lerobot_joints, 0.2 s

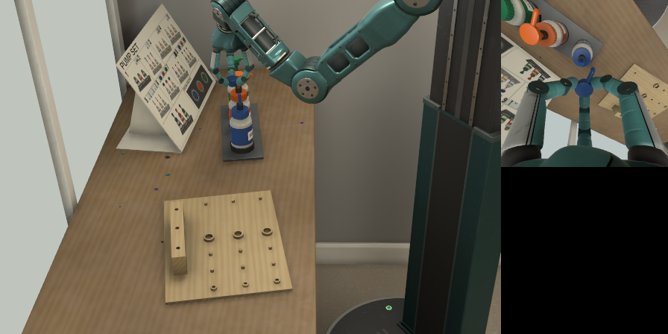R joints 53 36 100 -38 -109 -139, 310 -418 232, 0 -1 -100, 44 90 -1, 22, tips 0 -20 151, 16 10 151, -17 10 151. Torso joints 779. Base. Camera 1084 1072 1094, -40 -73 -56, -86 51 -5
{"j1.pos": 53.4, "j2.pos": 36.3, "j3.pos": 99.6, "j4.pos": -37.7, "j5.pos": -109.4, "j6.pos": -138.8, "grip.pos": 15, "thumb_x.pos": 0.0, "thumb_y.pos": -20.0, "thumb_z.pos": 150.9, "index_x.pos": 16.5, "index_y.pos": 9.5, "index_z.pos": 150.7, "middle_x.pos": -16.7, "middle_y.pos": 9.7, "middle_z.pos": 150.9, "t1.pos": 778.9, "forward.pos": 0.0, "left.pos": 0.0, "turn_left.pos": 0.0}

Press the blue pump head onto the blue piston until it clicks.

{"j1.pos": 55.3, "j2.pos": 37.9, "j3.pos": 99.1, "j4.pos": -39.7, "j5.pos": -112.3, "j6.pos": -137.7, "grip.pos": 5, "thumb_x.pos": 0.0, "thumb_y.pos": 7.7, "thumb_z.pos": 134.5, "index_x.pos": -15.6, "index_y.pos": -9.5, "index_z.pos": 125.6, "middle_x.pos": 17.0, "middle_y.pos": -9.6, "middle_z.pos": 124.4, "t1.pos": 778.8, "forward.pos": 0.1, "left.pos": 0.0, "turn_left.pos": 0.0}
